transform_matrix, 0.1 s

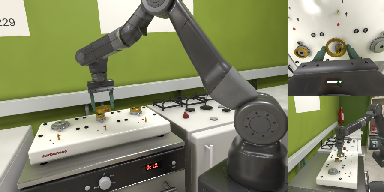R 617 217 989, -1 -1 -100, 26 97 -1, 69. Base. Camera -159 528 1215, 80 -56 -23, -58 -81 -7
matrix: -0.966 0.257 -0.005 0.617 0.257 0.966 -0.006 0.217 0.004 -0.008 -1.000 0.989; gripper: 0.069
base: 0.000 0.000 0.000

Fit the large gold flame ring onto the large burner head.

matrix: -0.967 0.257 -0.003 0.645 0.257 0.967 0.001 0.278 0.003 0.000 -1.000 0.987; gripper: 0.059
